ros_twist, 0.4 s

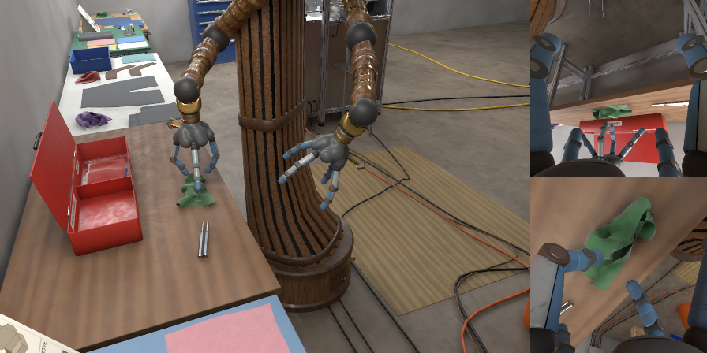R -119 -579 939, 0 0 -100, 80 60 0, 52, tips 0 -42 179, 146 0 158, 0 30 179, -146 0 158. L 244 -494 943, -53 -20 -82, 79 -46 -40, 195, tips 0 109 179, 110 0 179, 0 -110 179, -110 0 179. Base. Camera 654 -1505 1599, -42 75 -51, 88 47 -3

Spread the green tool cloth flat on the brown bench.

right_twist: {linear: {x: 0.002, y: 0.007, z: -0.008}, angular: {x: -0.01, y: 0.01, z: -0.02}}
right_gripper: {position: 0.025}
right_thumb: {thumb_x: 0.000, thumb_y: 0.039, thumb_z: 0.001}
right_index: {index_x: 0.000, index_y: 0.000, index_z: 0.000}
right_middle: {middle_x: 0.000, middle_y: -0.009, middle_z: 0.001}
right_ring: {ring_x: 0.000, ring_y: 0.000, ring_z: 0.000}
left_twist: {linear: {x: 0.000, y: 0.000, z: 0.000}, angular: {x: 0.00, y: 0.00, z: 0.00}}
left_gripper: {position: 0.195}
left_thumb: {thumb_x: 0.000, thumb_y: 0.000, thumb_z: 0.000}
left_index: {index_x: 0.000, index_y: 0.000, index_z: 0.000}
left_middle: {middle_x: 0.000, middle_y: 0.000, middle_z: 0.000}
left_ring: {ring_x: 0.000, ring_y: 0.000, ring_z: 0.000}
cmd_vel: {linear: {x: 0.000, y: 0.000}, angular: {z: 0.000}}
